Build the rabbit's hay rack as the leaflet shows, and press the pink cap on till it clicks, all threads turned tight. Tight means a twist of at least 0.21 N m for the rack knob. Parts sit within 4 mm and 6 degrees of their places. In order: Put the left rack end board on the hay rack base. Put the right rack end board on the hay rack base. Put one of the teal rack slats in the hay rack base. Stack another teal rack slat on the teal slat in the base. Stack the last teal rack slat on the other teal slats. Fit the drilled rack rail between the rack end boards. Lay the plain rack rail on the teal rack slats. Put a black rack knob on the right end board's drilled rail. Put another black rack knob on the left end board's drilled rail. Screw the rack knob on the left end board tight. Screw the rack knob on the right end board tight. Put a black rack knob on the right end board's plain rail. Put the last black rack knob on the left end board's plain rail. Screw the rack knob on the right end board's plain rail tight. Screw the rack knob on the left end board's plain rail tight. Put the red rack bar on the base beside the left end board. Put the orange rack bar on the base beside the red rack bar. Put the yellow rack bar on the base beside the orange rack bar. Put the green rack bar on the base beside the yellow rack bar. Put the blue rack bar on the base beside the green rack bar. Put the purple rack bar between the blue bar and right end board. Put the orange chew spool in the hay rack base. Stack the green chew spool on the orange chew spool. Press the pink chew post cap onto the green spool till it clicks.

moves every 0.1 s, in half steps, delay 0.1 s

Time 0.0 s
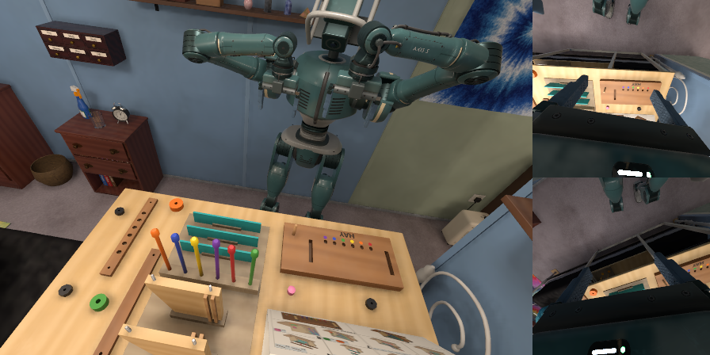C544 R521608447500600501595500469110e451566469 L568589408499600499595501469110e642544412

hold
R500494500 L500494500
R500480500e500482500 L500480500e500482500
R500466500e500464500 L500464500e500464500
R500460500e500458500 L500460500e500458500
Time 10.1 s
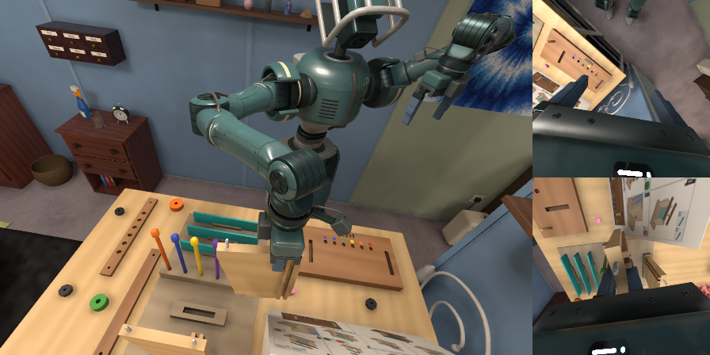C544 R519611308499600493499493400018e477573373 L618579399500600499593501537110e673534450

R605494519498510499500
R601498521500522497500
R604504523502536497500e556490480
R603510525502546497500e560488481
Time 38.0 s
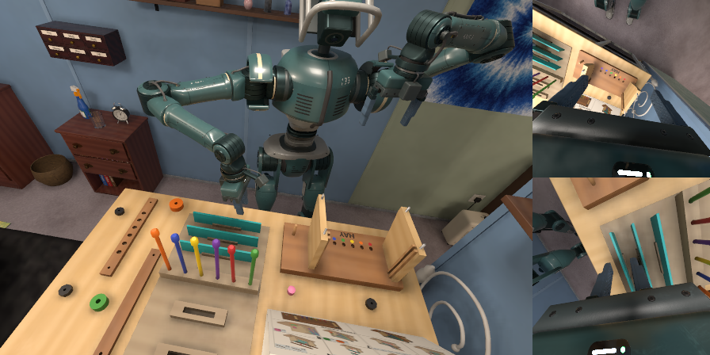C544 R495649369517598497477501403032e429589420 L587579390499600499599501512110e653534426

R485510506500492500500
hold
hold
hold
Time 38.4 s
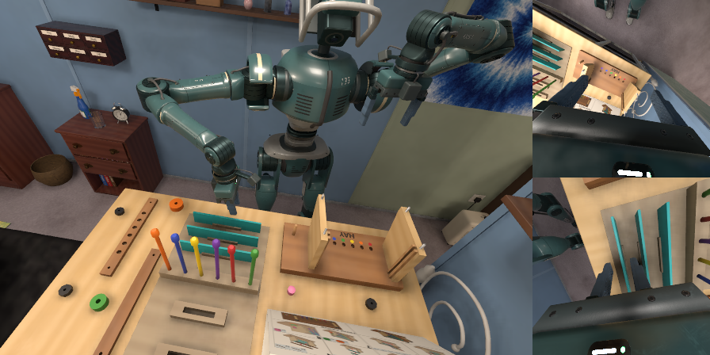C544 R491652371518598498486500401032e427589424 L587579390499600499599501512110e653534426

hold
R500508500
R502520501
R502538501
R502550501499500502500e503506492
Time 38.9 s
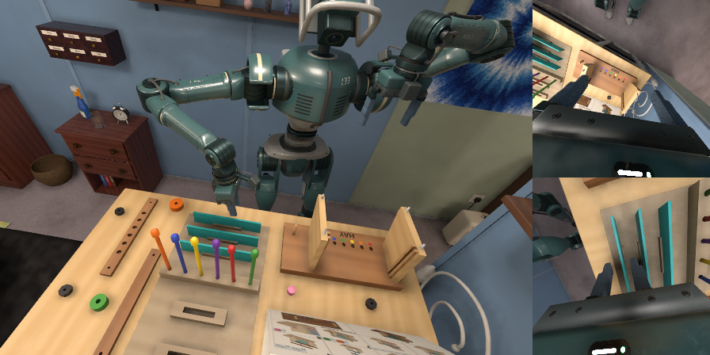C544 R491654371517598498486500401032e427589423 L587579390499600499599501512110e653534426

R503552502e506506489
R502550501e505508491
R500544500
R500538500
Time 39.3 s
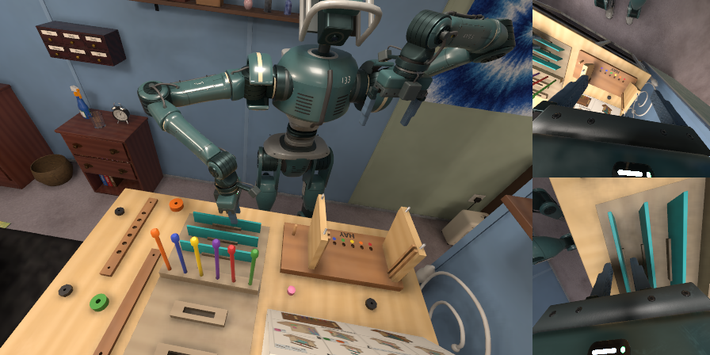C544 R491665372517599497486500401032e428591421 L587579390499600499599501512110e653534426

R500528500
R499520502
R500510500
hold
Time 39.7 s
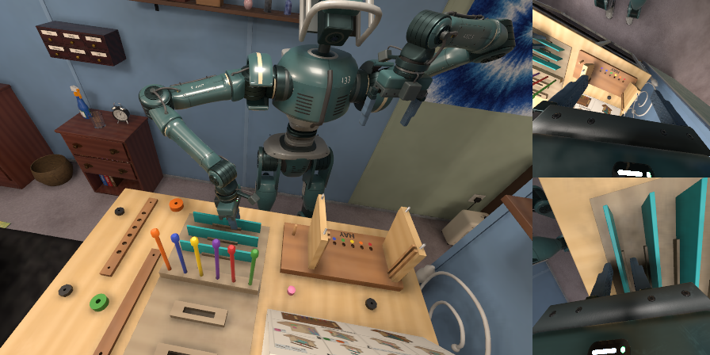C544 R491671372517599498486500401032e429593420 L587579390499600499599501512110e653534426

hold
R500500500500500500468
hold
hold
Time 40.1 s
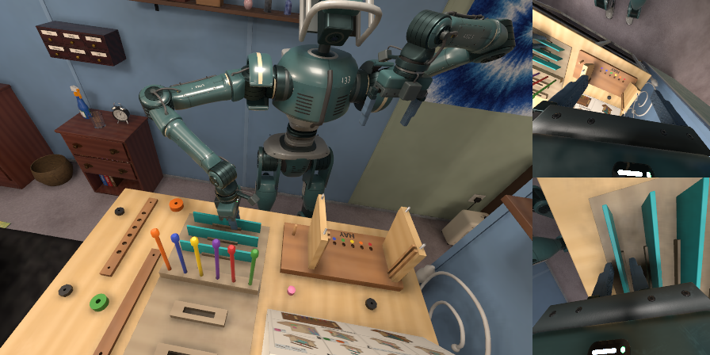C544 R491672372517599497486500401028e429593420 L587579390499600499599501512110e653534426

hold
hold
hold
R500498500
R500488500
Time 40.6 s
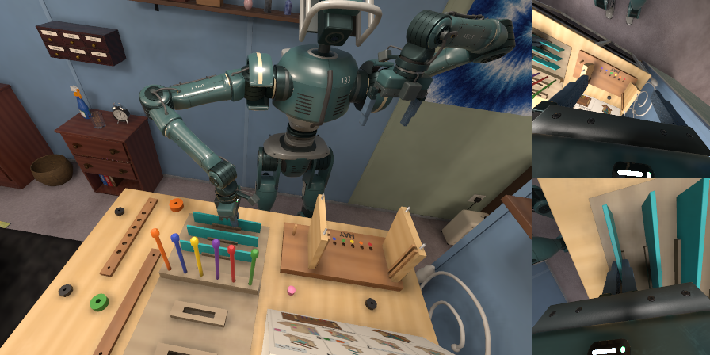C544 R491672372517599497486500401005e429593420 L587579390499600499599501512110e653534426

R500474500
R503458500
R507444498
R521430493500498500500
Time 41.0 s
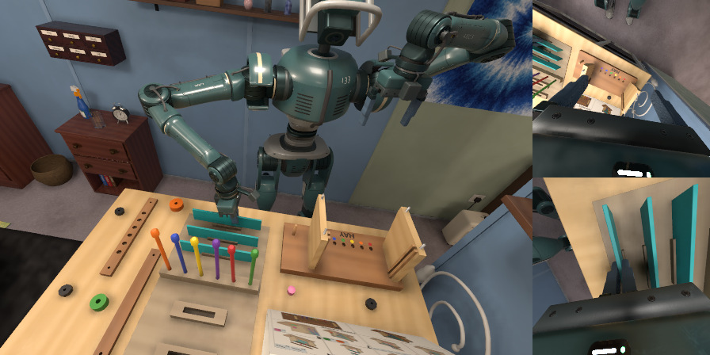C544 R491667372517599497486500401005e428592421 L587579390499600499599501512110e653534426

R535416487500496500500
R548412484
R556416483500498500500e527478450
R562420480500498500500
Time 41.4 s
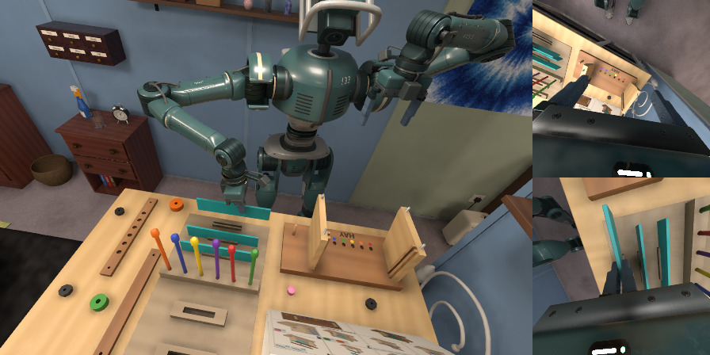C544 R498649369517599497488499401005e430589417 L587579390499600499599501512110e653534426

R567422476501498498500
R570430476501498498500
R575432475500498500500
R579436473
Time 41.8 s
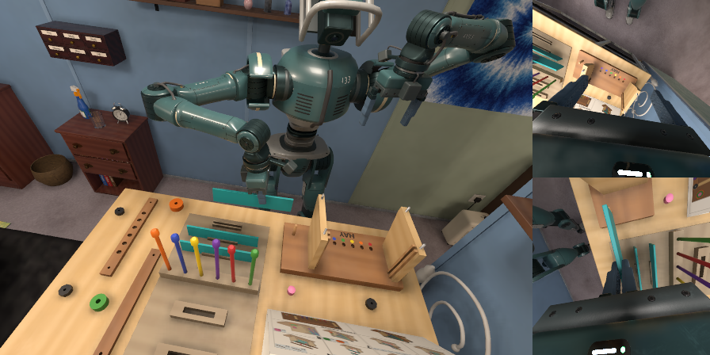C544 R513632365517598498489500401005e439584403 L587579390499600499599501512110e653534426

R581442472e570468440
R585444470e573464446
R585452470
R587460467
